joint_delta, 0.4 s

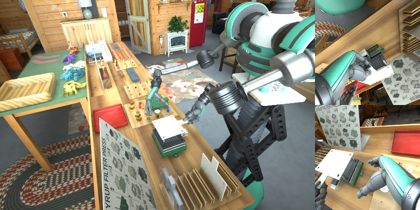R joints 24 31 -26 73 81 -66 2, 474 -143 114, -41 61 -68, 91 33 -25, 96, tips 15 -12 123, 21 106 124, 4 106 125, -13 107 122, -28 104 102. L joints 62 -1 -120 94 24 -103 -45, 346 -6 121, 91 40 -7, 8 0 100, 0, tips 15 -41 124, 24 -53 125, 6 -53 125, -11 -43 56, -22 -42 51. Torso joints 437. Base. Camera 528 661 719, -5 -81 -58, -99 10 -5

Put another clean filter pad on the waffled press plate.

Rt500500500 L492497494488491511507500t508453466i492527484m498524484r500500500l501501501 B500500500
